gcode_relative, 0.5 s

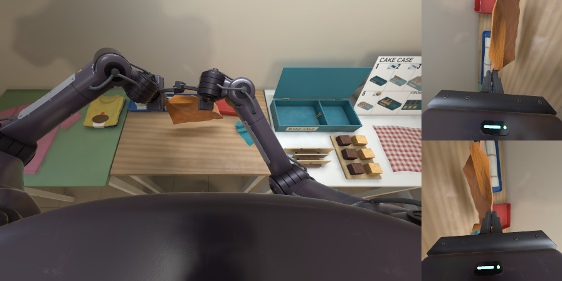R 564 30 272, 56 15 -81, 83 -5 56, 2. L 563 184 272, 58 0 -81, -81 0 -58, 2. Base. Head 0 62. Camera 120 2 756, 47 0 -88, 0 -100 0

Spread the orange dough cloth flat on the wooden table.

T1 G91 G1 X0.5 Y0.0 Z-0.3 A0.0 B0.0 C0.0 S5.2
T2 G91 G1 X0.5 Y0.0 Z-0.3 A0.0 B0.0 C0.0 S5.6
